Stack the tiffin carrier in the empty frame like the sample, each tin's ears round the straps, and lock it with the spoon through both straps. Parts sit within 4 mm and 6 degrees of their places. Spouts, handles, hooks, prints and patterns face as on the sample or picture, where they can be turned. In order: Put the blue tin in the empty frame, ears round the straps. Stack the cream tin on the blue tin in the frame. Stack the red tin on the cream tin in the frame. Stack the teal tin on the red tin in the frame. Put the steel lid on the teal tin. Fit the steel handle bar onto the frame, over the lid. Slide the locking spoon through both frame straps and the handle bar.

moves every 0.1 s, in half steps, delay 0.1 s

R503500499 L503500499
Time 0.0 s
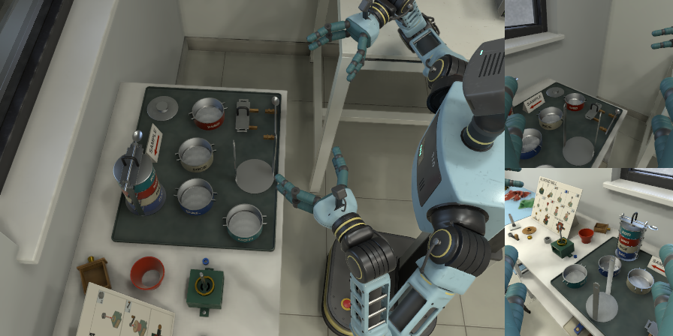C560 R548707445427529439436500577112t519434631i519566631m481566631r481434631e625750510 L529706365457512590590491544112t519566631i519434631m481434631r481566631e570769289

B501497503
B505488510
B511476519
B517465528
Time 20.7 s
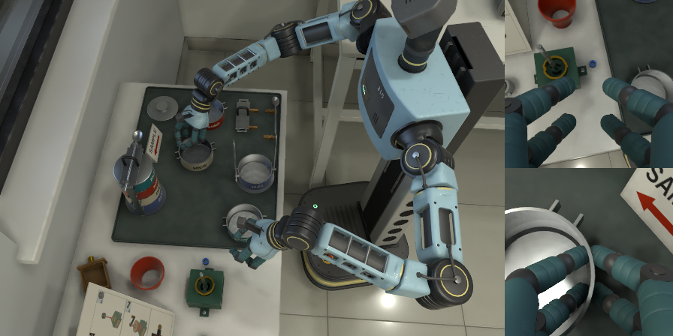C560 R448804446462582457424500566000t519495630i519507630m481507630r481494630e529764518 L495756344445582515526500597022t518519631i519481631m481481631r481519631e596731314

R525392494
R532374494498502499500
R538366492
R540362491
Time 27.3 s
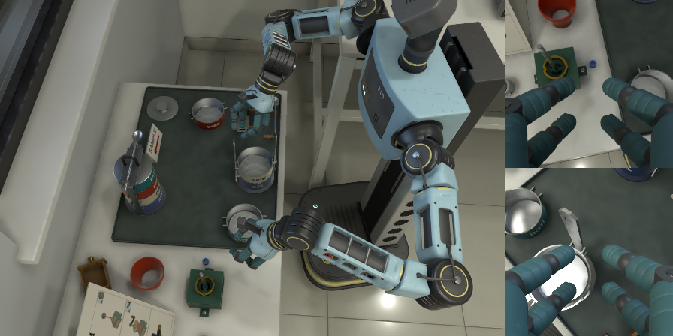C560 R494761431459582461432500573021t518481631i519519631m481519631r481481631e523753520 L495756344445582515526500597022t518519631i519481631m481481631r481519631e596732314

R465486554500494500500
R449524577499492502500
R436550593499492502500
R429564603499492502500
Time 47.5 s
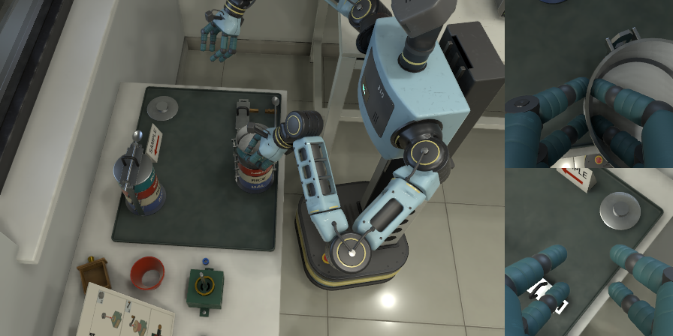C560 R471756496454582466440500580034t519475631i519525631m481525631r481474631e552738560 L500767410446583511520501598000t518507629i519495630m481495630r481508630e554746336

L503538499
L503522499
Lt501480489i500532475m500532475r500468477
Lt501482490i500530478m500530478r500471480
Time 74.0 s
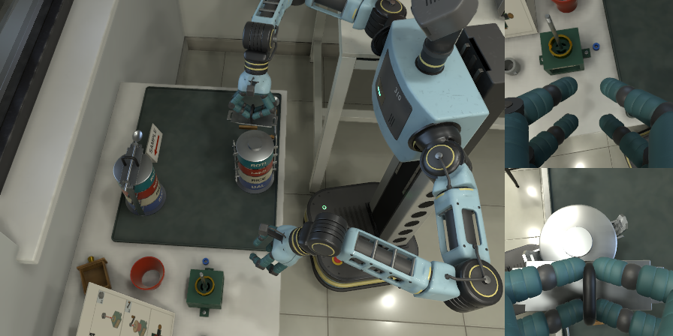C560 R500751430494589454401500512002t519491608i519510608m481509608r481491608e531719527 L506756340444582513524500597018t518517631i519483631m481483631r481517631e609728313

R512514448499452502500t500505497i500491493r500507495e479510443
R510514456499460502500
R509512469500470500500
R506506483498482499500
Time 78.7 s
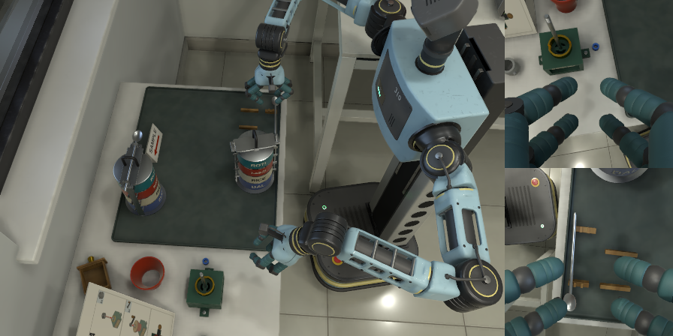C560 R513779469500598483400499495033t519476609i519525609m481525610r481475610e547727549 L506756340444582513524500597018t518517631i519483631m481483631r481517631e609728313

R529592612522510500500
R527592609520508501500
R527588600518508500500
R521576579515506501500
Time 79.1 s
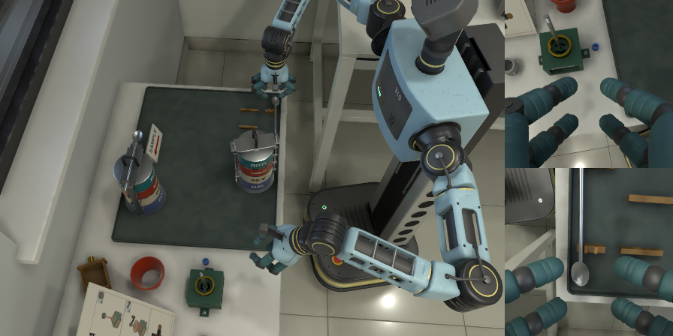C560 R518794487500600494400500500033t519476609i519525609m481525610r481475610e558730557 L506756340444582513524500597018t518517631i519483631m481483631r481517631e609729313

R516560554512504499500
R508538529
R505520513
hold
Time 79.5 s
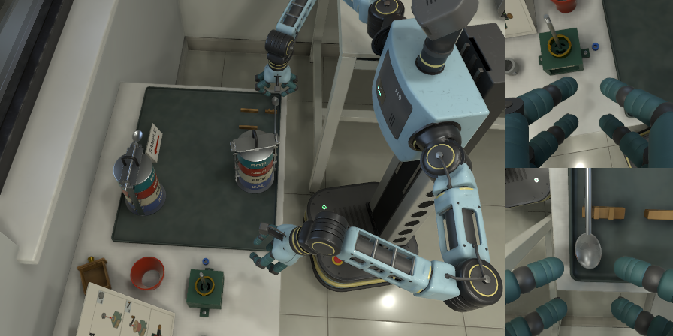C560 R520803495500600499400500502033t519476609i519525609m481525610r481475610e561731558 L506756340444582513524500597018t518517631i519483631m481483631r481517631e608729313

hold
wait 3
R501500498
hold
hold
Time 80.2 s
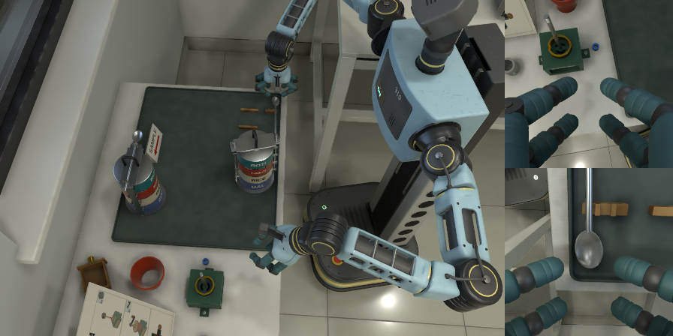C560 R520804496500600500400500502033t519476609i519525609m481525610r481475610e561731558 L506756340444582513524500597018t518517631i519483631m481483631r481517631e608729313

hold
R501510498
R501522498
R501538498
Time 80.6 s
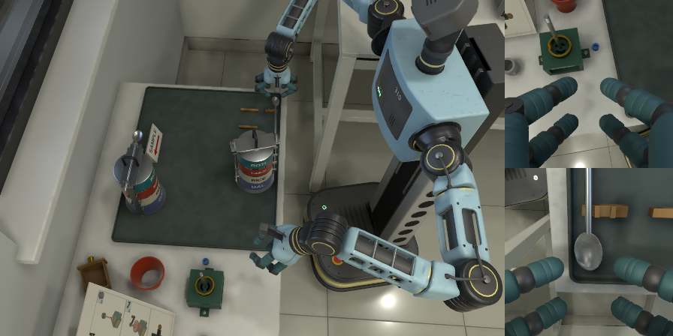C560 R520804496500600500400500502033t519476609i519525609m481525610r481475610e560732558 L506756340444582513524500597018t518517631i519483631m481483631r481517631e608729313

R502548501e487506491
R502546501
R502536501
R502522501
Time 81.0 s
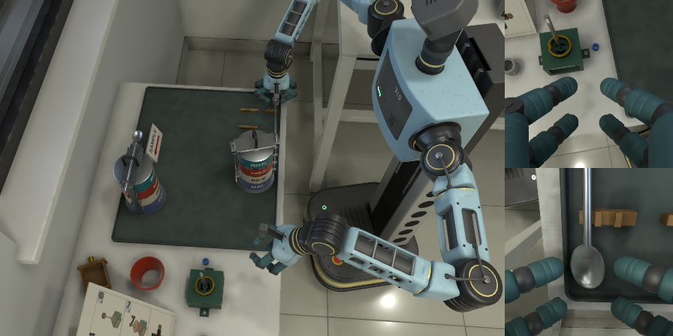C560 R520812495500600500400500502033t519476609i519525609m481525610r481475610e558733557 L506756340444582513524500597018t518517631i519483631m481483631r481517631e608728313

hold
R502504501
Rt500505500i500495500m500496500r500504500
hold
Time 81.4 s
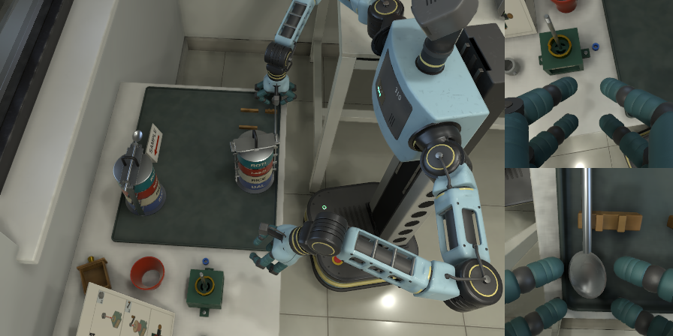C560 R520814495500600500400500502033t519476609i519525609m481525610r481475610e558733557 L506756340444582513524500597018t518517631i519483631m481483631r481517631e609728313

Rt500505500m500496500r500504500
Rt500500499i500495499m500494499r500500499
Rt500499499i500495499
Ri500495499m500495499
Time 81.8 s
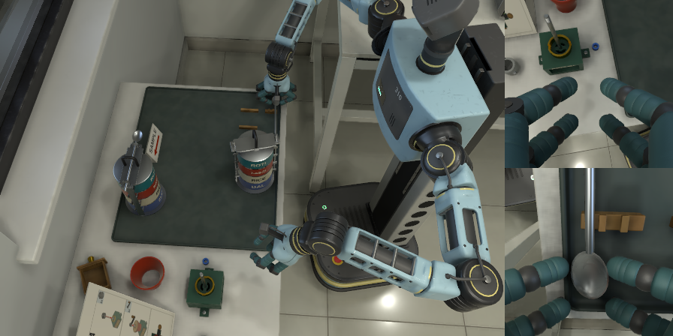C560 R520814495500600500400500502024t519479609i519519609m481519609r481477610e558733557 L506756340444582513524500597018t518517631i519483631m481483631r481517631e608729313

Ri500495500m500495500
Ri500495500m500495500
Ri500495500m500495500
Ri500495500m500495500
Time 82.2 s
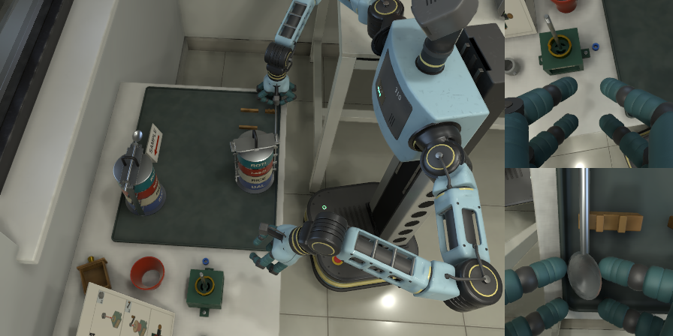C560 R520814495500600500400500502019t519478609i519513609m481513609r481476609e558733557 L506756340444582513524500597018t518517631i519483631m481483631r481517631e608728313

Ri500495500m500495500
Ri500495500m500495500
Ri500495500m500495500
Ri500495500m500495500
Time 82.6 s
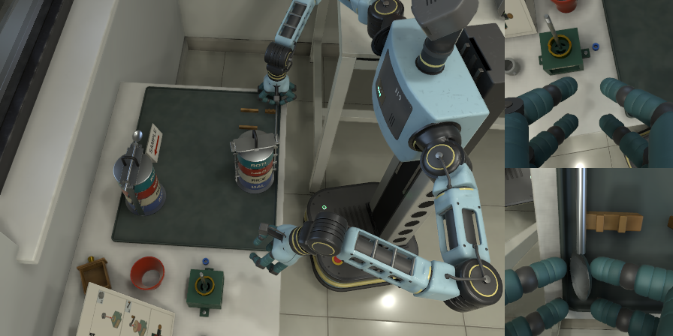C560 R520814495500600500400500502013t519478609i519507609m481508609r481476609e558733557 L506756340444582513524500597018t518517631i519483631m481483631r481517631e608728313

Rt500506497i500494495m500494495r500509495
Rt500512493i500488488m500488488r500518489
Rt500516489i500484482m500484482r500523482
Rt500511491i500488487m500488487
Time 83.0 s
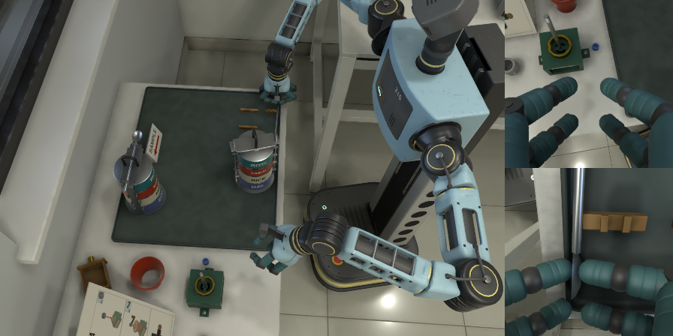C560 R520814495500600500400500502000t519483607i519500603m481499602r481480608e558733557 L506756340444582513524500597018t518517631i519483631m481483631r481517631e608729313

R500498500500500500500t500513491i500486489m500490495r500517488
Ri500485488r500515490
hold
Rt500512492i500484484m500488492r500516488
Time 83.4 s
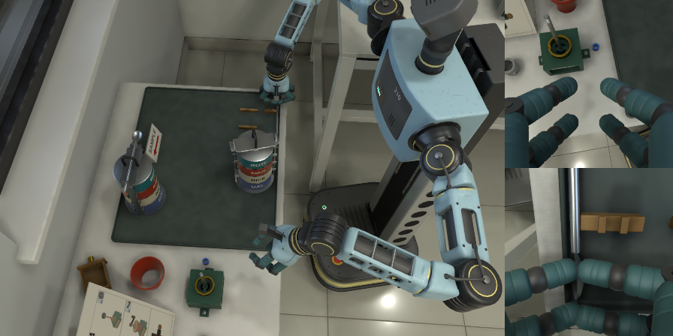C560 R520814495500600500400500502000t519486606i519500606m481497602r481487606e558733557 L506756340444582513524500597018t518517631i519483631m481483631r481517631e608729313

R502500501i500483483m500488491
R502492501
R503476499500502500500i500483482r500517485
R509448491500506500500
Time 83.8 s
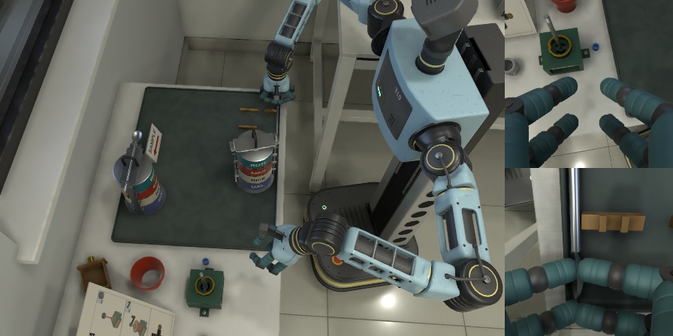C560 R520813495500600500400500502000t519486607i519500607m481496603r481487607e558733557 L506756340444582513524500597018t518517631i519483631m481483631r481517631e609728313

R516416481500512500500
R527392469500518500500i500483480m500488489
R534378459500526500500
R539374452500530500500
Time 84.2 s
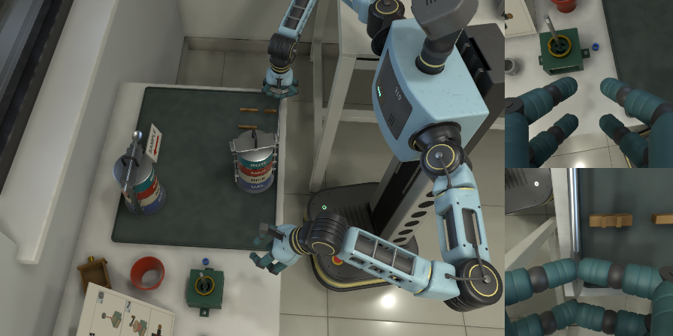C560 R523798491499600500401499511000t519486607i519500607m481496603r481487607e559730558 L506756340444582513524500597018t518517631i519483631m481483631r481517631e609728313

R543370450500532500500
R543370448500534500500
R546370447501534498500e460456473
R548374443501536498500
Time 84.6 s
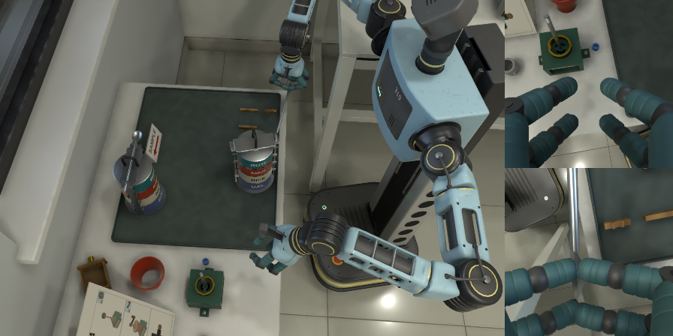C560 R528779484499600500404499527000t519486607i519500607m481496603r481487607e556727556 L506756340444582513524500597018t518517631i519483631m481483631r481517631e608729313

R552378439501538498500
R557396434501542498500i500483479
R561422430499546497500
R566452425499550497500
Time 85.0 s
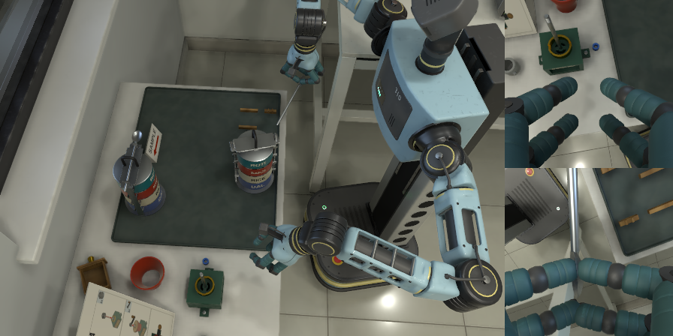C560 R536761474499600500412499547000t519486607i519500607m481496603r481487607e548719550 L506756340444582513524500597018t518517631i519483631m481483631r481517631e608729313

R568474424498550499500
R571488423498550499500
R571496423498550499500t500511493i500483478
R571498423498552499500
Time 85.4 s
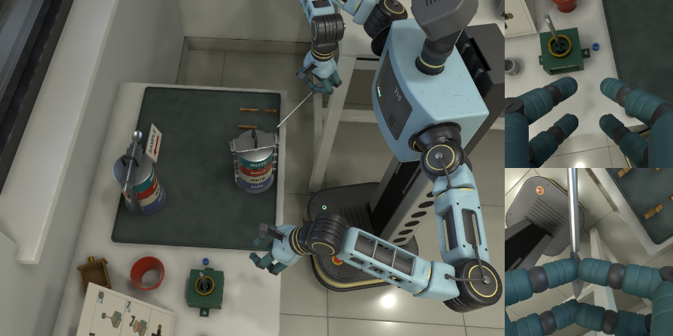C560 R548757460499600501430499571000t519486607i519500607m481496603r481487607e537711535 L506756340444582513524500597018t518517631i519483631m481483631r481517631e608729313

R571500423498552499500e464452402
R573502424498552499500
R572504426498552499500
R571514428499550497500
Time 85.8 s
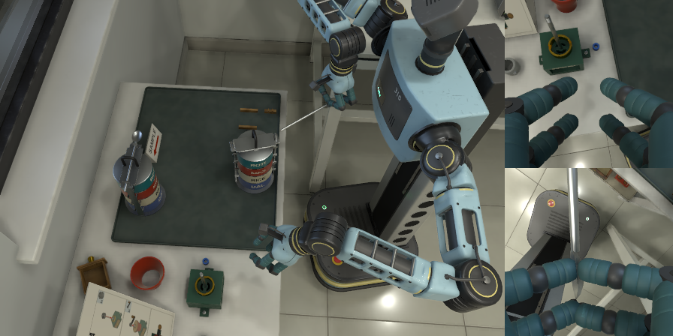C560 R559757448499600501452499588000t519486607i519500607m481496603r481487607e532703519 L506756340444582513524500597018t518517631i519483631m481483631r481517631e608729313

R568528429498548499500i500483477
R559538438498544499500
R549540450498534499500
R536532468498524499500
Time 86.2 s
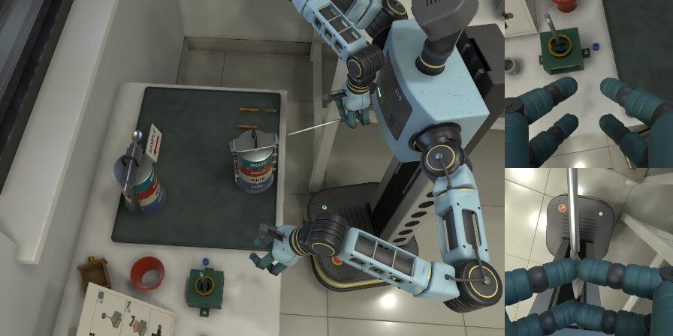C560 R567761438499600502473498596000t519486607i519500607m481496603r481487607e530699505 L506756340444582513524500597018t518517631i519483631m481483631r481517631e608729313

R521520484
hold
Rt500511494i500483476
hold
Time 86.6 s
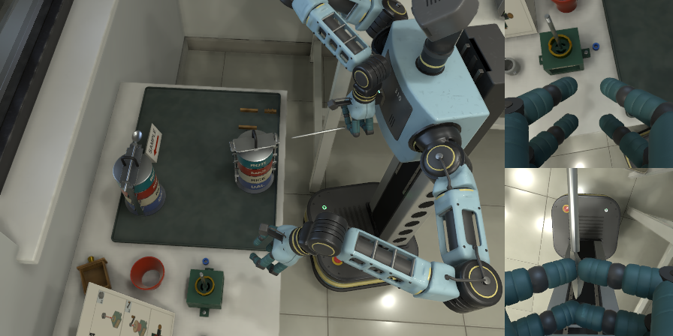C560 R571764435500600501480499598000t519486607i519500607m481496603r481487607e530698498 L506756340444582513524500597018t518517631i519483631m481483631r481517631e608729313

R502500501498500499500
R499500502
R491504505498500504500
R480508508498500508500i500483475
R470512512499498511500
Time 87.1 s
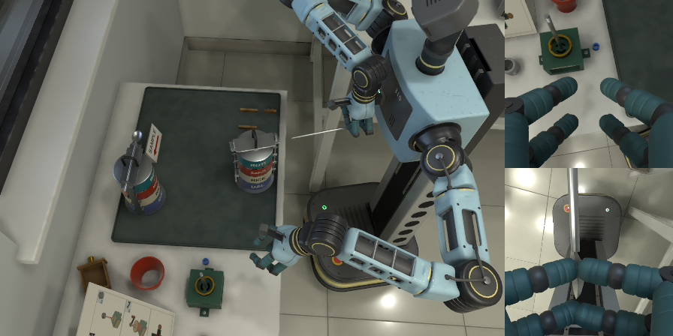C560 R570765435500600500480500598000t519486607i519500607m481496603r481487607e530699499 L506756340444582513524500597018t518517631i519483631m481483631r481517631e608729313

R465514512498498513500
R459510507
R457506501
R453502495
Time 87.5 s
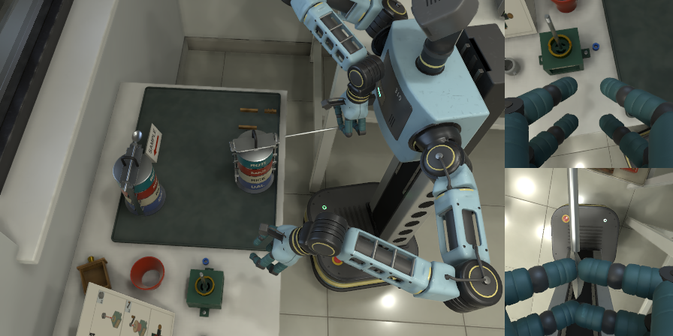C560 R565767436494600500479499598000t519486607i519500607m481496603r481487607e530699502 L506756340444582513524500597018t518517631i519483631m481483631r481517631e608729313

R450500493t500510495i500482474
R440498491
R428498487
R420500485e497508514
